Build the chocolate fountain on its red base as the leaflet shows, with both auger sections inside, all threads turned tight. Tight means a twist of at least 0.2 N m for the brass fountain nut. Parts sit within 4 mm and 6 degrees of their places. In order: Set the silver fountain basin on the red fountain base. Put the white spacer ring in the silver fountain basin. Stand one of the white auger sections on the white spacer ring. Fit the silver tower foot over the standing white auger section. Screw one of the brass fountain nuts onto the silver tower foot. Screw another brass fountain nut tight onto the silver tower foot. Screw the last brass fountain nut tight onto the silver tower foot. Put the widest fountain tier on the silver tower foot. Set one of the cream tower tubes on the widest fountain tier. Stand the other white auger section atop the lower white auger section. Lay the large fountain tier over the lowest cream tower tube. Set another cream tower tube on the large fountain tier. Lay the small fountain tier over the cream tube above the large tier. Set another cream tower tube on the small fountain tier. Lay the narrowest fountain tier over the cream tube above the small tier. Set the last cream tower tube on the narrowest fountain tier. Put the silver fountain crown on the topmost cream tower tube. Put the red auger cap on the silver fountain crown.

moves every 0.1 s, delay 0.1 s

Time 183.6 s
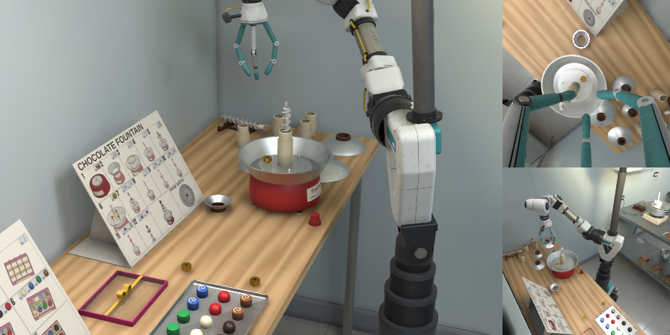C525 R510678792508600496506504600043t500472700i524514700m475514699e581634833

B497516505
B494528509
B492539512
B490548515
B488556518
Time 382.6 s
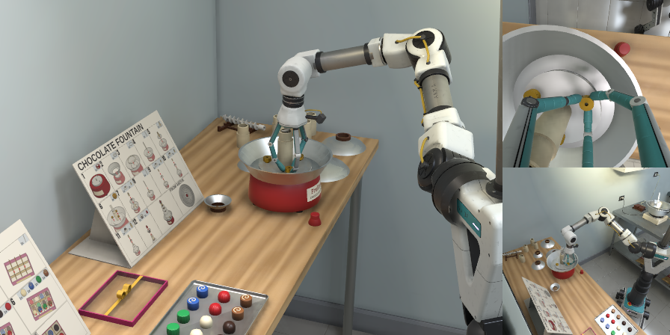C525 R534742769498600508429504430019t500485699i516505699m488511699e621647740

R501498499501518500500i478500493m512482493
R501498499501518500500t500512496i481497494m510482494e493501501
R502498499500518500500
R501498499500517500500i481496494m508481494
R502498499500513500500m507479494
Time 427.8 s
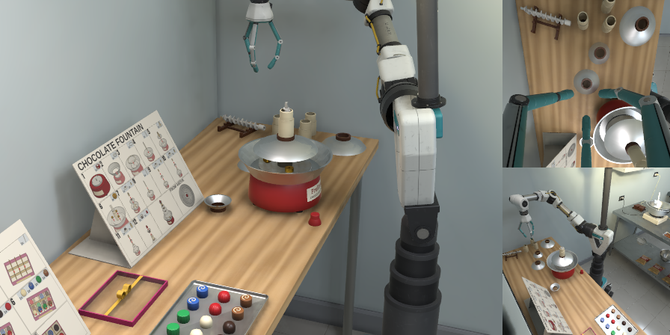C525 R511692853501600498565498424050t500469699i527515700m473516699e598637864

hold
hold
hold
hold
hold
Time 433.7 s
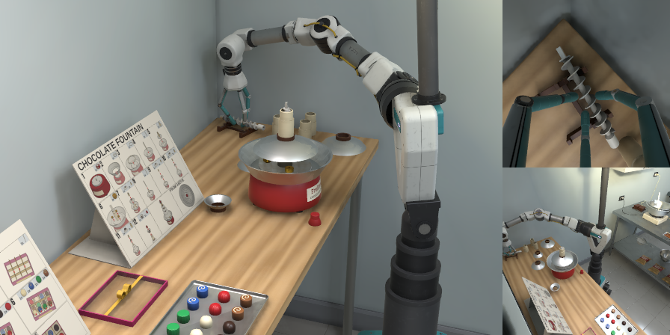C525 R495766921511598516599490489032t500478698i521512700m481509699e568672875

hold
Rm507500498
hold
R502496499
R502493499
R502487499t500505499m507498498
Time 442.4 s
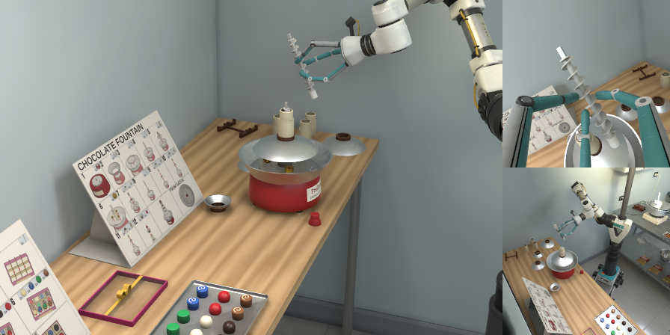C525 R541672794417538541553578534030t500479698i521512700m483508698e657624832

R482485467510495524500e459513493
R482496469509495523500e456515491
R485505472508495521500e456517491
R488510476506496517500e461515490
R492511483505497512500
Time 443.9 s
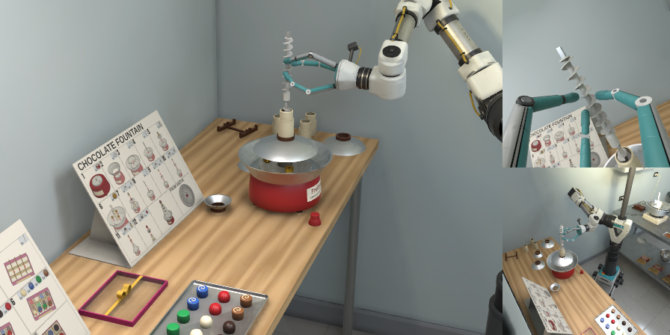C525 R532670780407498537517585549030t500479698i521512699m483508698e633630824

R502507501
R502508500
R502506500
R502505499
R501503499
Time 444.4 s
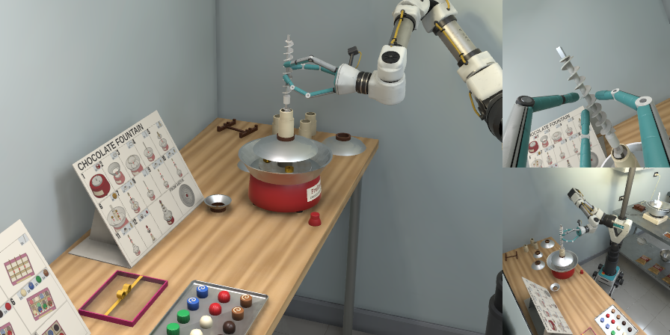C525 R532673781408497538517586549030t500479698i521512699m483508698e632631824

hold
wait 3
R501499499
R501501499
R502503499
R502505499
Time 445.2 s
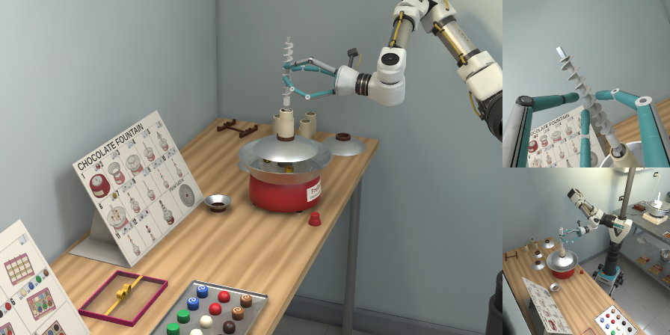C525 R532674781408497538517586549030t500479698i521512699m483508698e631631823

R502505499499500500500
R501504499
R501502499
hold
hold
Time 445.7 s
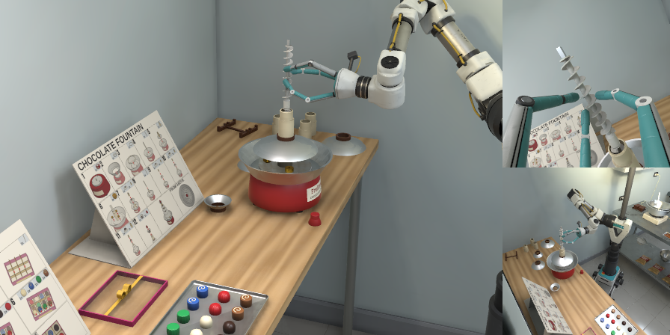C525 R532676781408497538517586548030t500479698i521512699m483508698e630632823

hold
Rt500503499i491495497m505501499
Rt500501500i497498499m502500500
Rt500499500i501500500m499500500
Rt500498500i501500500m499501500
Rt500498500i501500500m498501500
Rt500497500i502501500m498502500
Rt500494500i505503500m494504500
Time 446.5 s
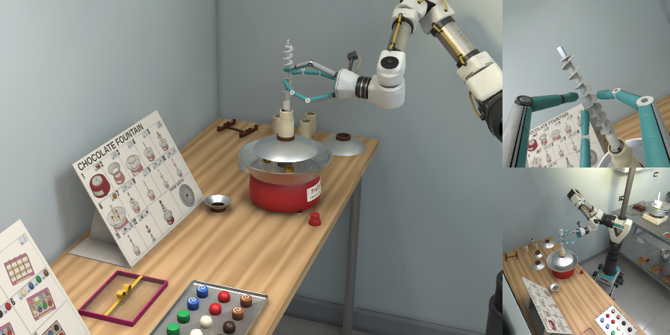C525 R532676781408497538518586548034t500478698i523513700m481508698e630632823

Rt500489501i507504500m490507501
Rm491507501
Rt500494501m494505501
hold
hold
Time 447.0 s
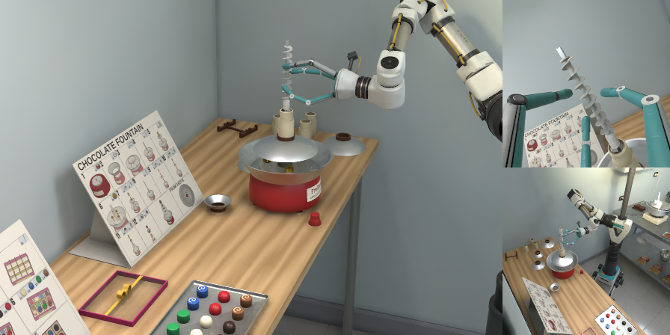C525 R532676781408497538518586548056t500466699i530517700m471517699e630632823

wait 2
R505497497
R509495496
R516491492
R523488489
R531484486
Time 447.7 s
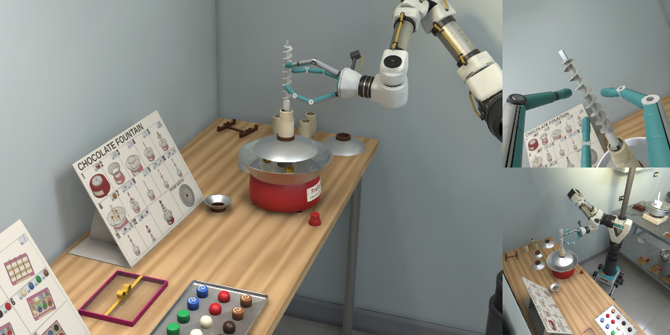C525 R535675779408497538518586548057t500465699i531517700m470517699e631631823

R537480483
R542476481
R545474480
R540477482
R531482486
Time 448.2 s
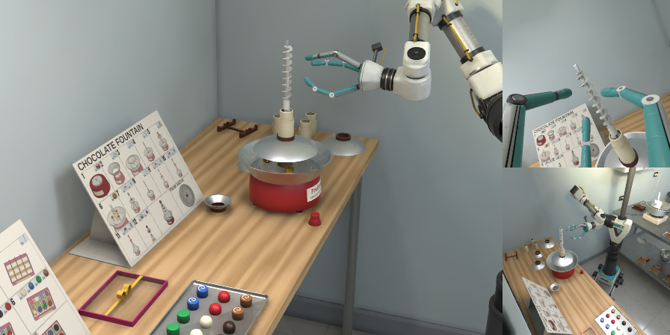C525 R549667774408497538517586548057t500465699i531517700m470517699e636625821

R519489491
R510493495
hold
hold
hold
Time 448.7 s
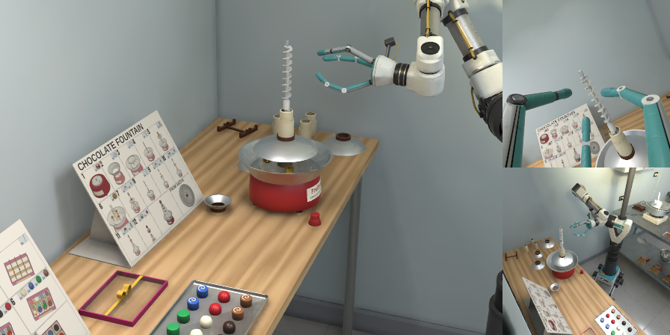C525 R555664771408497538518586548057t500465699i531517700m470517699e640622819

hold
R501499499
R501500499e496502503
Re494499502
Re493494499
Re492490497
Re491487495
R501500498e489484494
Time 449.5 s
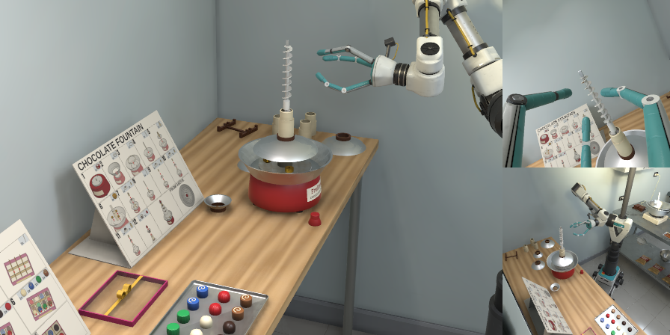C525 R555664771408497538517586548057t500465699i531517700m470517699e638620818

Re488483492
Re486482492
Re483485495
Re480489498
Re478493500
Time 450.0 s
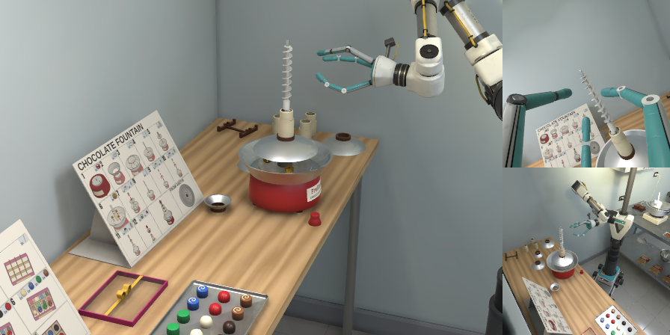C525 R555664771408497538517586548057t500465699i531517700m470517699e633613814

R501499499e478495501
Re479497502
Re482498503
R502499499e484499503
Re487499503
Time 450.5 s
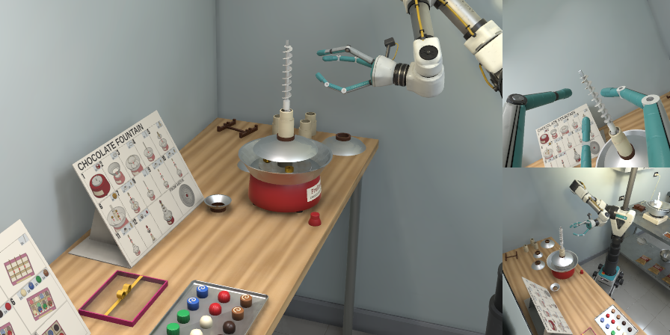C525 R555664771408497538518586548057t500465699i531517700m470517699e625610813

R502498499
Re493500503
hold
hold
hold
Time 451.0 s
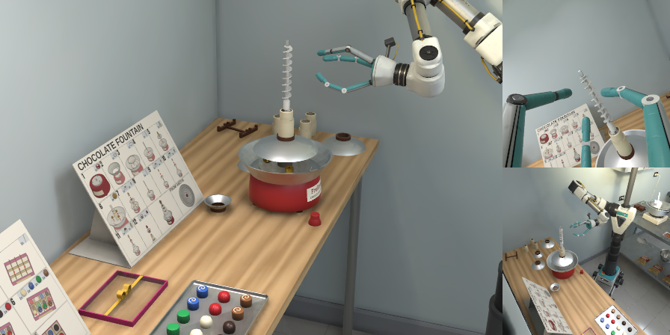C525 R555664771408497538518586548057t500465699i531517700m470517699e620610813

hold
R502497499t500499500
R502492498t500494500i505503500m495503500
R502485498t500494500m494504500
R501472498t500495500m495503500
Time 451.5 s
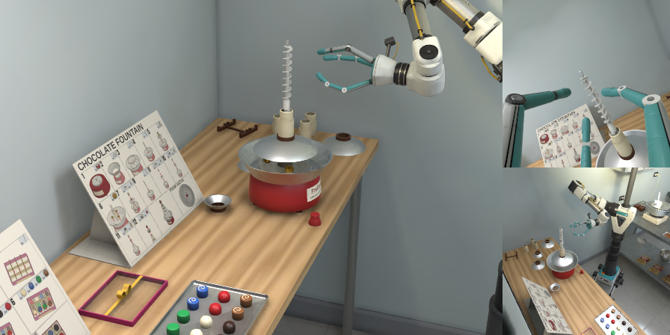C525 R555663771408497538518586548063t500462699i533519700m467519699e620609813

R501460498
R501451498
R502449499
R502455499e529488519
R502466499e522493515
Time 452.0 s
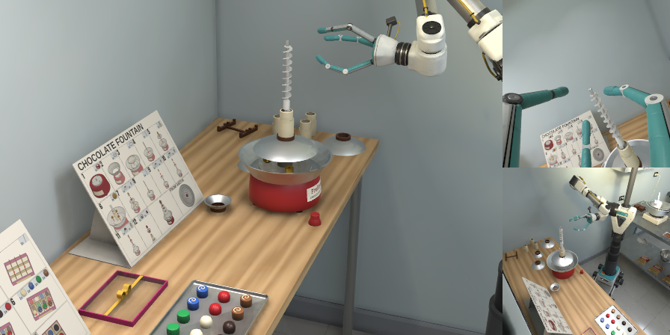C525 R555648771408497539518586548070t500459699i535520700m464521699e629603817

R501479498e513498511
R501488498
hold
hold
hold
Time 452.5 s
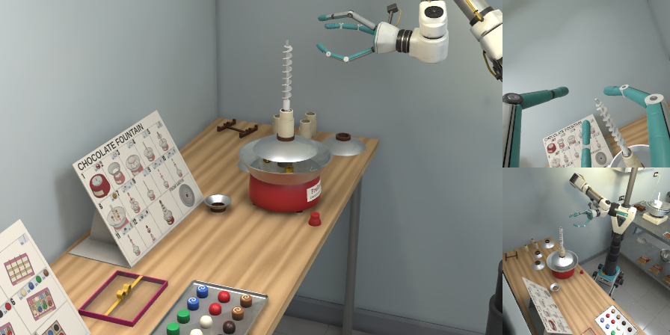C525 R555641771408498538518586548070t500459699i535520700m464521699e635601820

hold
B503503498
B513511493
B525521486
B535529480
B538533478
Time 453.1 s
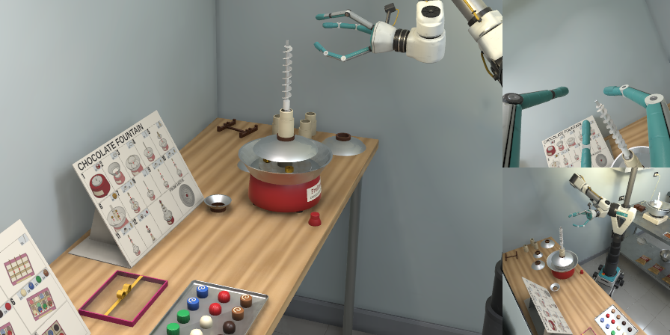C525 R552641772408497540518586547070t500459699i535520700m464521699e631600816

B535531480
B526522485
B514510492
hold
hold
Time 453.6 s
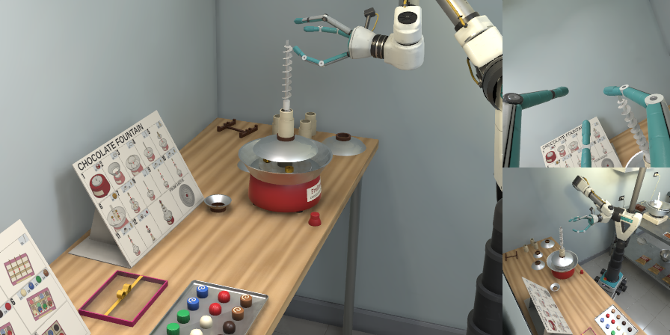C525 R539641761411497546522586547070t500459699i535520700m464521699e623601807

hold
hold
hold
hold
hold
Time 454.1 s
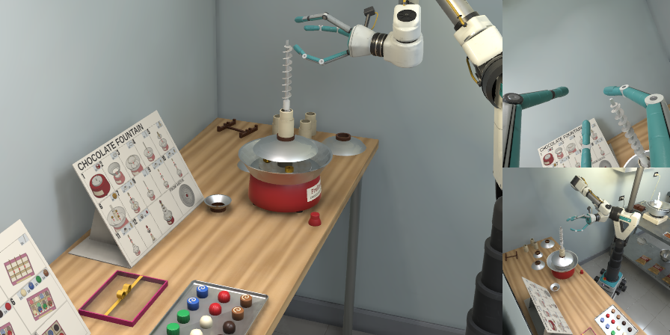C525 R540642766411498546521586546070t500459699i535520700m464521699e624601808

hold
hold
hold
R504500505500499498500
R506502511501498495500
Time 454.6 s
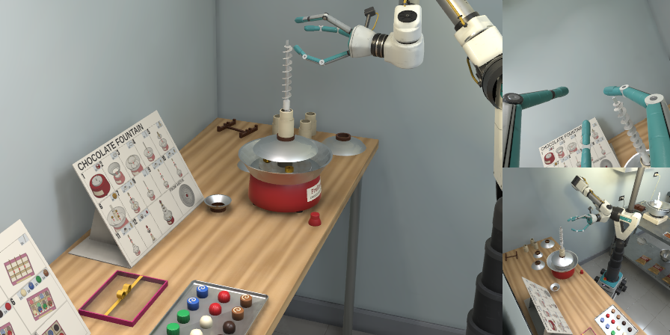C525 R540641765411497546521586546070t500459699i535520700m464521699e623601807

R511505523502495490500
R515508535503493485500
R520511547503490480500
R523515556503488476500e589579585
R525518559503487474500e587604580
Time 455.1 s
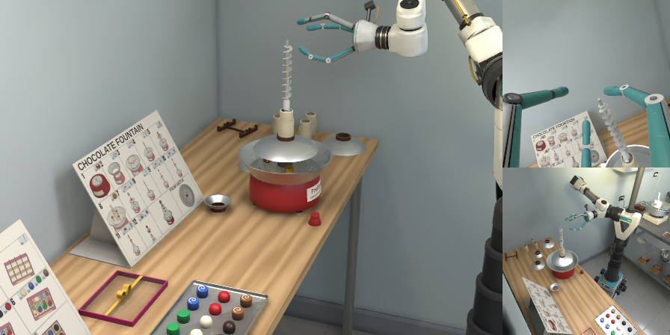C525 R543645774409509541530581550070t500459699i535520700m464521699e638607823

R524522559503486474500
R522528556503485474500
R521534554504485475500
R520542553504486475500
R520548552504486475500
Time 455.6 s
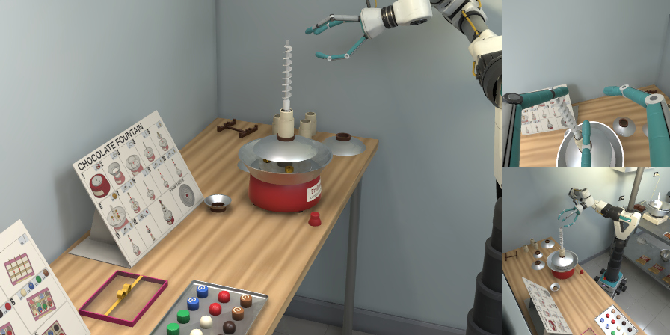C525 R553658800413542525548563561070t500459699i535520700m464521699e668656849

R519553553504487475500
R519555553504487476500e522574492
R519556554504488476500
R520556554504488476500
R519556554504488476500
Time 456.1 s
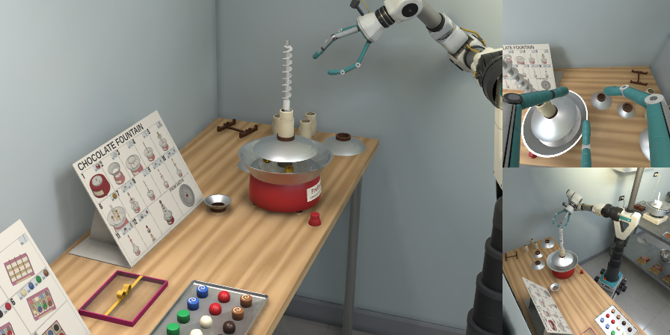C525 R560680820427567513553543573070t500459699i535520700m464521699e676683847

R519556554504488475500
R518556554504488475500
R518556554505488475500
R518557554504488476500
R518557554505488476500
